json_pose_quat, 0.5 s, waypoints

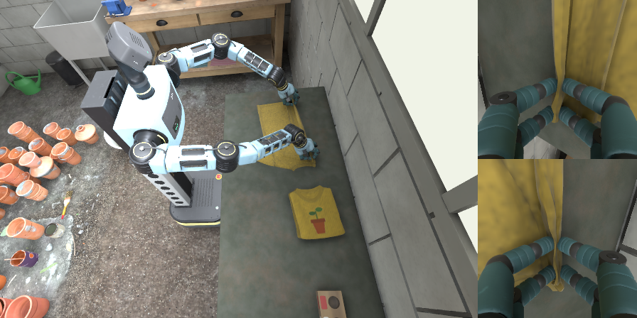R 705 -60 828, 47 6 -88, 87 11 47, 0, tips 19 -10 128, 19 7 129, -19 9 129, -19 -8 129. L 659 288 830, 47 6 -88, -87 -11 -47, 0, tips 18 11 129, 19 -6 128, -19 -8 129, -19 8 129. Base. Camera 471 -634 1805, -10 50 -86, 99 1 -11
{"right": {"position": [0.705, -0.060, 0.828], "rotation": [0.160, 0.640, 0.729, 0.183], "gripper": 0.000, "thumb": [0.019, -0.010, 0.128], "index": [0.019, 0.007, 0.129], "middle": [-0.019, 0.009, 0.129], "ring": [-0.019, -0.008, 0.129]}, "left": {"position": [0.659, 0.288, 0.830], "rotation": [0.182, -0.729, 0.640, -0.160], "gripper": 0.000, "thumb": [0.018, 0.011, 0.129], "index": [0.019, -0.006, 0.128], "middle": [-0.019, -0.008, 0.129], "ring": [-0.019, 0.008, 0.129]}, "base": [0.000, 0.000, 0.000]}

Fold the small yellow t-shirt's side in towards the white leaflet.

{"right": {"position": [0.709, -0.059, 0.832], "rotation": [0.162, 0.639, 0.728, 0.186], "thumb": [0.019, -0.011, 0.129], "index": [0.019, 0.007, 0.128], "middle": [-0.019, 0.006, 0.127], "ring": [-0.019, -0.007, 0.128]}, "left": {"position": [0.662, 0.289, 0.833], "rotation": [0.184, -0.728, 0.639, -0.163], "thumb": [0.019, 0.012, 0.129], "index": [0.019, -0.007, 0.128], "middle": [-0.019, -0.007, 0.128], "ring": [-0.019, 0.008, 0.128]}}
